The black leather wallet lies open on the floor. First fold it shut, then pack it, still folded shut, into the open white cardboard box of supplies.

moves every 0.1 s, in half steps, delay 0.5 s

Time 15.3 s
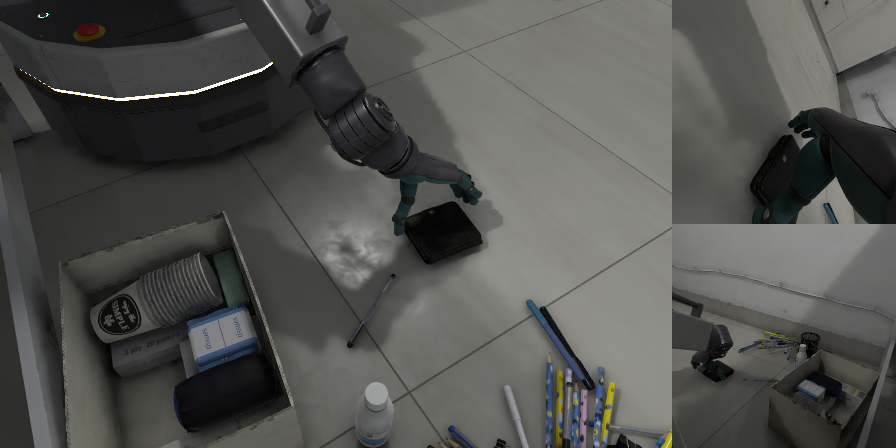C550 R537651378517594472585500553093t515480617i521613613m504615617r487615614l472610592e492590391

R511498482514518508500
R511500480517520509500
R513502479517520509500
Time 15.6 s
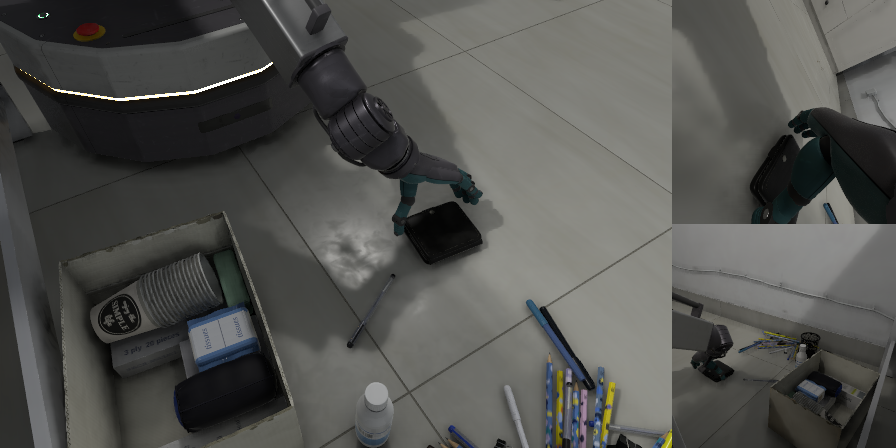C550 R537651378517595472585500553093t515481617i521613613m504615617r487615614l472610592e493590390

R511504480513516506500
R507508484506510503500
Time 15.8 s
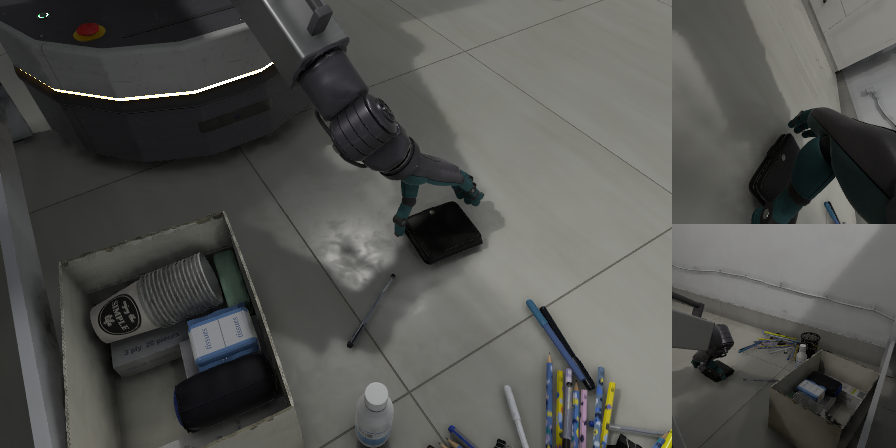C550 R538651377516595474586499551093t515481617i521613613m504615617r487615614l472610592e494590389

R504510491503506501500
R502508496
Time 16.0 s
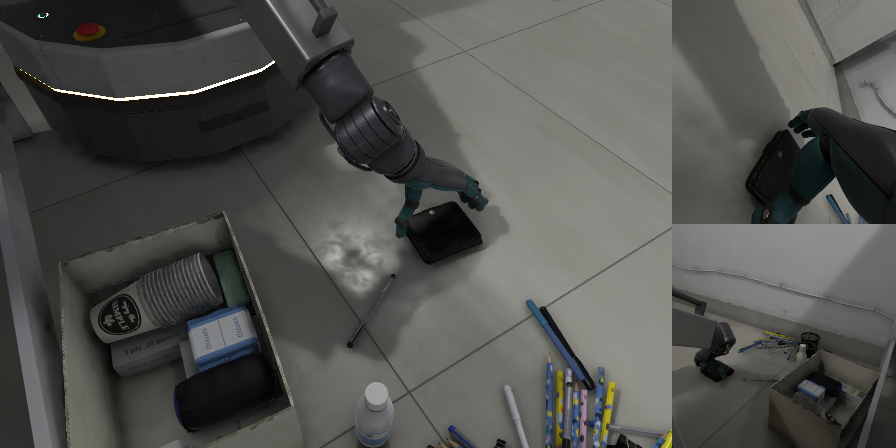C550 R539651375511597479590500544093t515481617i521613613m504615617r487615614l472610592e496590386

hold
hold
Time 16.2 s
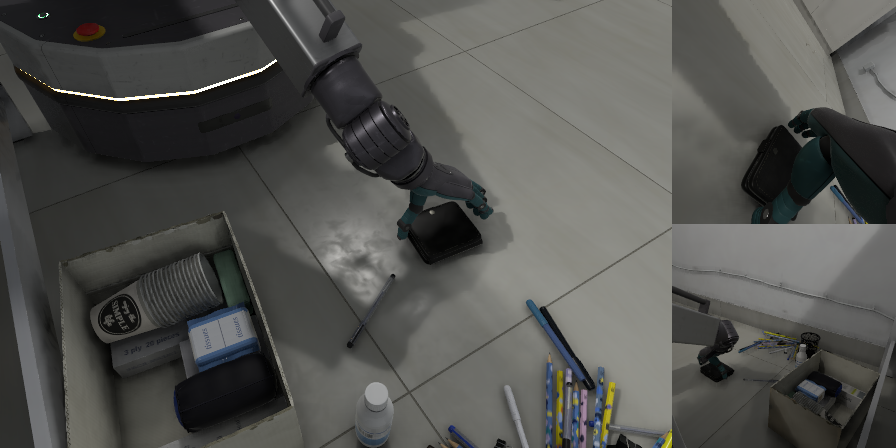C550 R540652373507598483592500539093t515481617i521613613m504615617r487615614l472610592e498590384

hold
Rt500503502i500497502m500496502r500498502l500497502
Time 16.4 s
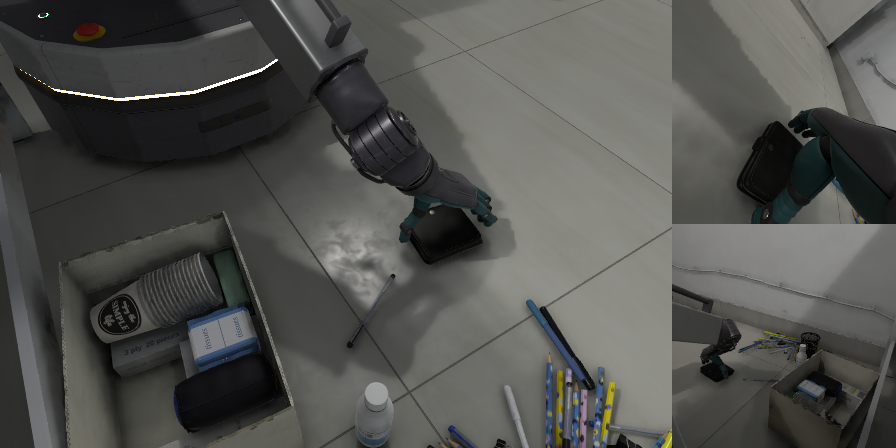C550 R541653371505599486594500534093t515481617i521613613m504615617r487615614l472610592e499591382

Rt500507504i500493504m500493504r500494504l500494505
Rt500510504i500490505m500490505r500491505l500491506
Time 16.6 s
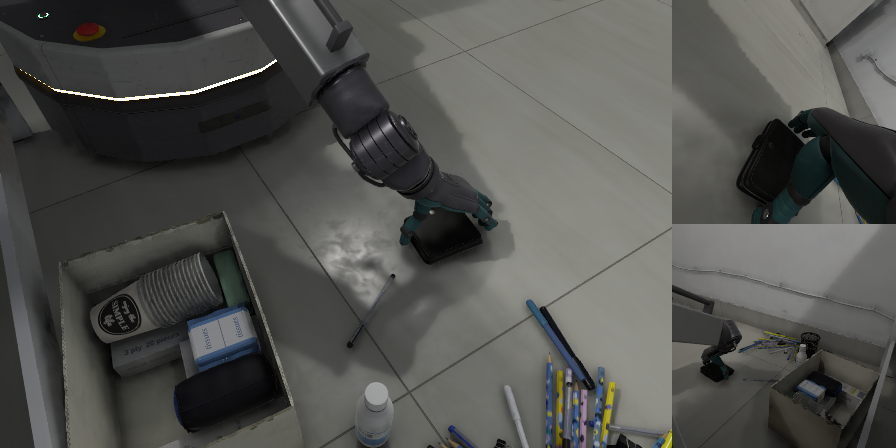C550 R541653371505599486594500534093t515481617i521613613m504615617r487615614l472610592e499591382

Rt500509503i500490505m500489504r500489504l500491506
Rt500507502i500490504m500489502r500489502l500492505
Rt500494497i500501499m500498500r500493501l500496502
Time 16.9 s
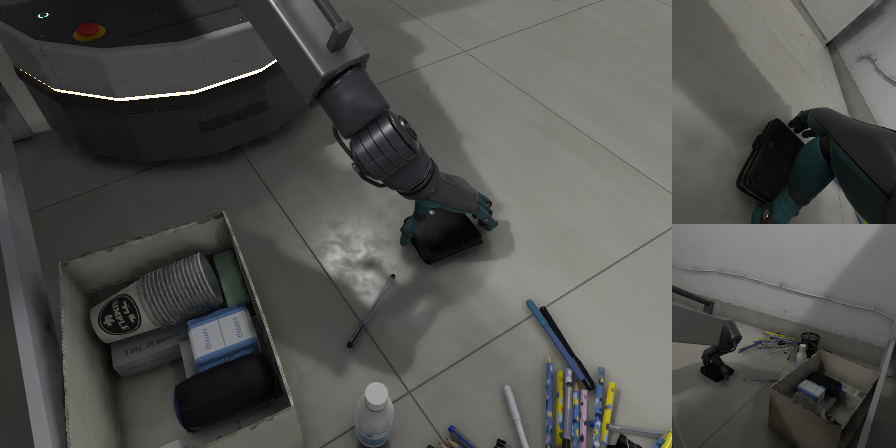C550 R541653371505599486594500534093t515481617i521613614m504615617r487615614l472610592e499591382

Rt500503500i500499500r500499500
Rt500513502i500498500m500499500r500499500l500501500
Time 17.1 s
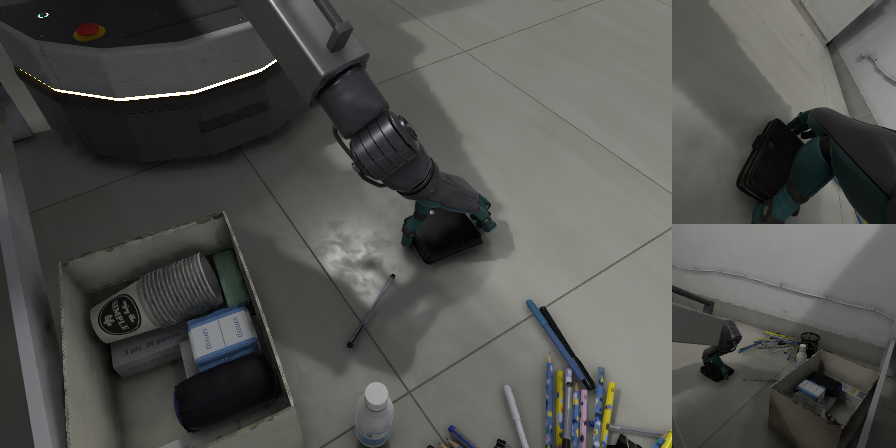C550 R541653371505599486594500534093t515485620i521608616m504610620r487611616l472606596e499591382

Rt500517503i500493502m500495501r500497501
Rm500494501r501495501
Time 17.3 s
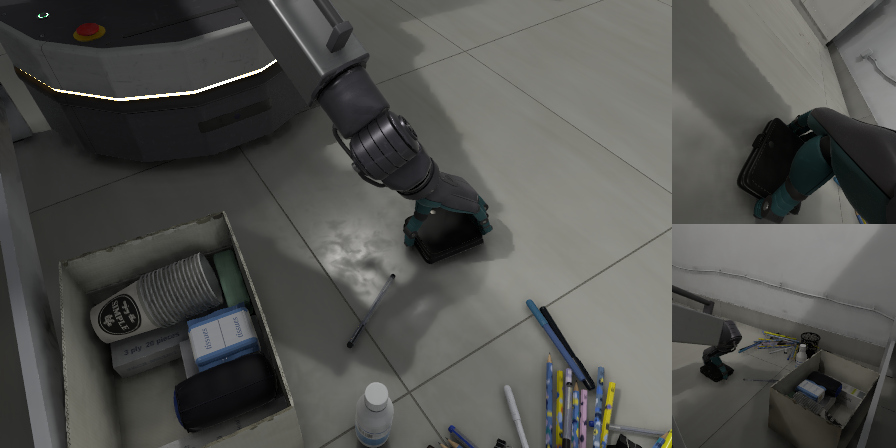C550 R541653371505599486594500534093t515487621i521603619m504602623r487603619l472599600e499591382

R500496500t498513502i500489504m500489501r501493502l500498501
R500488500
